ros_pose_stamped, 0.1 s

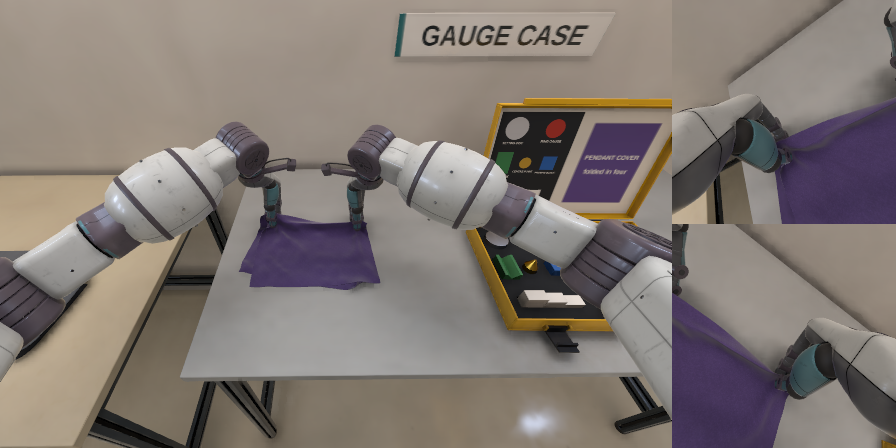R 787 -59 33, -30 -1 -95, 95 0 -30, 0, tips 22 44 154, 30 62 155, 10 59 153. L 788 175 40, -30 -1 -95, -95 -4 30, 0, tips 22 -49 153, 30 -68 155, 6 -64 153. Base. Head 0 45. Camera 212 0 592, 71 0 -70, 0 -100 0
right_pose: {position: {x: 0.7875, y: -0.0585, z: 0.0327}, orientation: {x: -0.697, y: -0.700, z: 0.113, w: 0.102}}
right_gripper: {position: 0.0000}
right_thumb: {thumb_x: 0.0223, thumb_y: 0.0436, thumb_z: 0.1535}
right_index: {index_x: 0.0299, index_y: 0.0618, index_z: 0.1547}
right_middle: {middle_x: 0.0100, middle_y: 0.0586, middle_z: 0.1535}
left_pose: {position: {x: 0.7881, y: 0.1754, z: 0.0401}, orientation: {x: 0.715, y: -0.682, z: -0.108, w: 0.108}}
left_gripper: {position: 0.0000}
left_thumb: {thumb_x: 0.0224, thumb_y: -0.0488, thumb_z: 0.1528}
left_index: {index_x: 0.0304, index_y: -0.0677, index_z: 0.1550}
left_middle: {middle_x: 0.0063, middle_y: -0.0638, middle_z: 0.1534}
base: {forward: 0.0000, left: 0.0000, turn_left: 0.000}
head: {pan: 0.000, tilt: 0.779}

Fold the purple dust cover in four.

right_pose: {position: {x: 0.7875, y: -0.0586, z: 0.0328}, orientation: {x: -0.697, y: -0.700, z: 0.113, w: 0.103}}
right_thumb: {thumb_x: 0.0260, thumb_y: 0.0817, thumb_z: 0.1366}
right_index: {index_x: 0.0283, index_y: 0.0355, index_z: 0.1418}
right_middle: {middle_x: 0.0068, middle_y: 0.0487, middle_z: 0.1478}
left_pose: {position: {x: 0.7911, y: 0.1755, z: 0.0410}, orientation: {x: 0.715, y: -0.682, z: -0.108, w: 0.108}}
left_gripper: {position: 0.0426}
left_thumb: {thumb_x: 0.0214, thumb_y: -0.0230, thumb_z: 0.1533}
left_index: {index_x: 0.0293, index_y: -0.0916, index_z: 0.1549}
left_middle: {middle_x: 0.0059, middle_y: -0.0889, middle_z: 0.1547}
